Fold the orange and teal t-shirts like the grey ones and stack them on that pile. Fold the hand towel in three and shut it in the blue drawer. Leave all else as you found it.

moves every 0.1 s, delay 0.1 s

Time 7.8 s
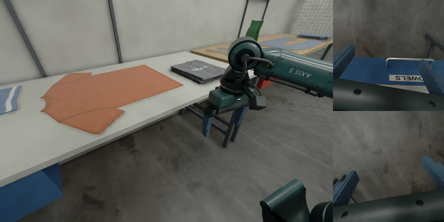C535 R542574332499600500409499458110e608536302 L377582254501600500409500458110e373523179 E475535

R527499507
R510500502
hold
hold
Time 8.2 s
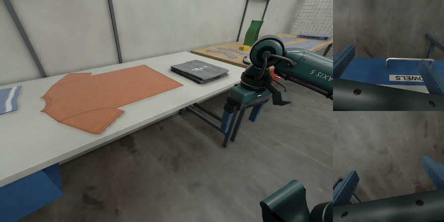C535 R554573335500600500409500458110e614539295 L377582254501600500409500458110e373523179 E475535

R499500500500499500500
hold
R500499500500500500500 L500499500
R500495500e500494500 L500495500e500494500
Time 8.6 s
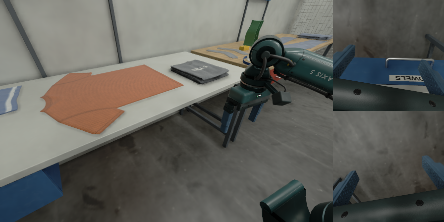C535 R554573335500600500410500457110e614539295 L377582254501600500409500458110e373523179 E475535

R500489500e500487500 L500489500e500489500
R500484500e500482500 L500484500e500483500
R500480500e500480500 L500480500e500480500
R500475500e499478501 L500475500e500477500
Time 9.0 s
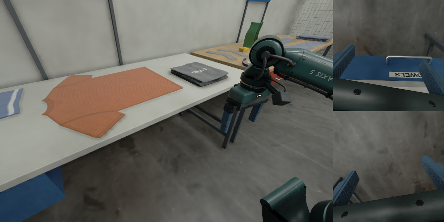C535 R554573335500600500409500458110e614540295 L377582254501600500409500458110e373524179 E475535

R500472500e499477501 L500472500e501476500
R500476500e499478501 L500476500e501477500
R500481500e500480500 L500481500e500480500
R500481500e500480500 L500481500e500481500
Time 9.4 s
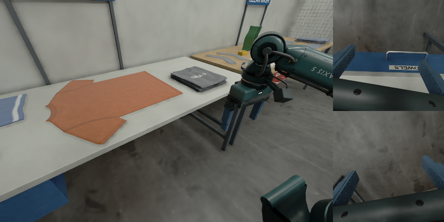C535 R554572335500600500409500458110e613539295 L377580254501600500409500458110e373524179 E475535

R500481500e500480500 L500481500e500481500
R500480500e500481500 L500480500e500480500
R500481500e500481500 L500481500e500481500
R500481500e500481500 L500481500e500481500
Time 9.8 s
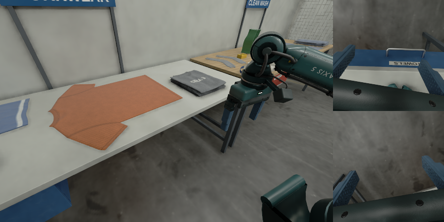C535 R554572335500600500409500458110e613539295 L377580254501600500409500458110e373524179 E475535

R500482500e500481500 L500482500e500481500
R500481500e500481500 L500481500e500481500
R500481500e500481500 L500481500e500481500
R500481500e500481500 L500481500e500481500
